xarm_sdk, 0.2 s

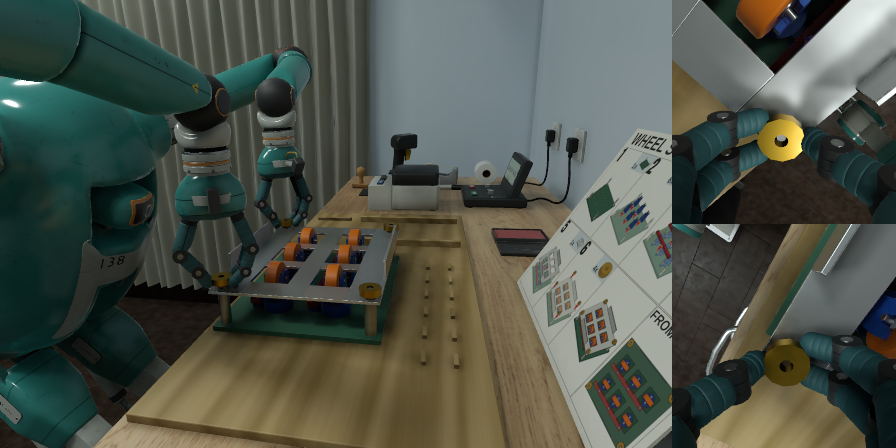R 392 -137 843, -1 0 -100, 84 55 -1, 19, tips 0 -18 144, 12 18 146, -12 17 146. L 391 143 845, 1 -1 -100, -73 -68 0, 18, tips 0 18 144, 12 -17 146, -12 -17 145. Base. Camera 680 -649 1083, -22 93 -29, 98 22 -4
right.set_servo_cartesian([391.5, -137.3, 843.4, -179.5, -0.3, 123.2])
right.set_gripper_position(126)
right.move_thumb(0.0, -18.3, 144.4)
right.move_index(11.5, 18.2, 145.7)
right.move_middle(-11.5, 16.7, 145.5)
left.set_servo_cartesian([391.4, 142.7, 844.5, -180.0, -0.5, -47.1])
left.set_gripper_position(122)
left.move_thumb(0.0, 18.1, 144.1)
left.move_index(11.5, -17.4, 145.9)
left.move_middle(-11.5, -16.8, 145.4)
base.move(0.0, 0.0, 0.0)

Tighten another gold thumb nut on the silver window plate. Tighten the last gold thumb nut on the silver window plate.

right.set_servo_cartesian([392.7, -135.3, 844.5, -179.5, 0.2, 93.8])
right.set_gripper_position(26)
right.move_thumb(0.0, 8.6, 130.4)
right.move_index(11.5, -1.2, 137.9)
right.move_middle(-11.5, -1.0, 138.5)
left.set_servo_cartesian([390.9, 143.5, 844.5, -179.9, -0.5, -77.2])
left.set_gripper_position(21)
left.move_thumb(0.0, 2.6, 138.1)
left.move_index(11.5, -3.4, 140.9)
left.move_middle(-11.5, -5.3, 141.5)
base.move(0.1, 0.1, 0.0)
